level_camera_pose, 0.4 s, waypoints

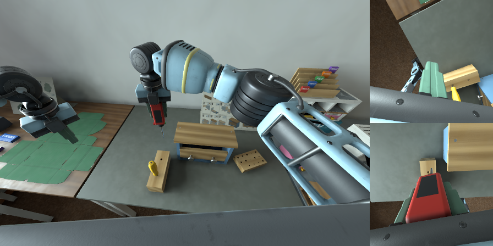R -105 322 378, 1 100 0, 100 -1 7, 42. L -395 347 270, 0 100 -1, 69 0 73, 0. Base. Head -3 45. Camera 1424, 0 70 71, 100 0 0
R474581345501600500600499507042 L401587317500600499569500573000 B500500500 E500500

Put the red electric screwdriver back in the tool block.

R471604338501600499600499494032
